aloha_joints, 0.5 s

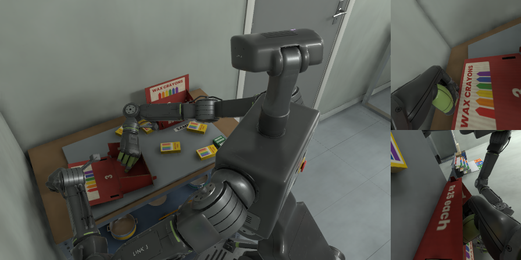R joints 60 4 -56 42 109 -88 -131, 507 65 27, 9 59 -80, -83 49 26, 0, tips 21 44 80, 17 48 125, 6 43 75, -10 41 66, -22 39 59. L joints 46 42 -46 89 40 -57 35, 611 238 38, 13 -12 -98, -99 5 -13, 0, tips 21 -44 80, 17 -48 125, 6 -44 74, -10 -40 66, -22 -38 60. Torso joints 405. Base. Camera -108 555 902, 39 -63 -67, -85 -53 0
[0.803, 0.728, -0.808, 1.547, 0.694, -0.994, 0.608, 0.00, 0.021, -0.044, 0.080, 0.017, -0.048, 0.125, 0.006, -0.044, 0.074, -0.010, -0.040, 0.066, -0.022, -0.038, 0.060, 1.054, 0.071, -0.971, 0.727, 1.904, -1.530, -2.284, 0.00, 0.021, 0.044, 0.080, 0.017, 0.048, 0.125, 0.006, 0.043, 0.075, -0.010, 0.041, 0.066, -0.022, 0.039, 0.059, 0.405, 0.000, 0.000, 0.000]

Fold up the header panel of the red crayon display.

[0.921, 0.713, -0.801, 1.786, 0.700, -1.283, 0.758, 0.00, 0.021, -0.044, 0.080, 0.017, -0.048, 0.124, 0.006, -0.044, 0.074, -0.010, -0.040, 0.067, -0.022, -0.038, 0.060, 1.045, 0.063, -0.981, 0.702, 1.889, -1.526, -2.300, 0.00, 0.022, 0.045, 0.081, 0.018, 0.046, 0.124, 0.006, 0.043, 0.075, -0.010, 0.041, 0.066, -0.022, 0.038, 0.060, 0.405, 0.000, 0.000, 0.000]
